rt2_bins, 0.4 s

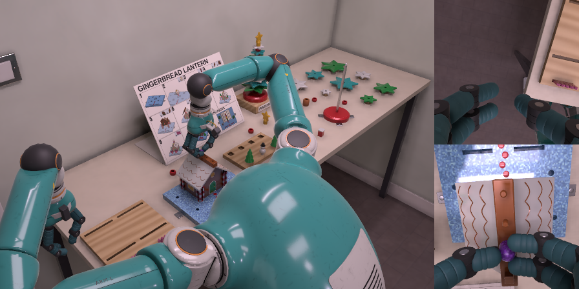R 383 -174 155, 0 0 -100, 17 99 0, 5, tips 0 -13 129, 12 9 131, -12 8 130. L 372 328 204, 1 -1 -100, 0 -100 1, 15, tips 0 16 145, 12 -16 147, -12 -16 147. Base. Camera -289 640 937, 49 -65 -58, -80 -60 0

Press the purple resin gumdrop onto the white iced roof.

0 132 127 128 128 128 128 255 128 128 128 128 128 128 128 128 128 128 128 128 128 128 128 224 128 128 128 128 128 128 128 128 128 128 128 128
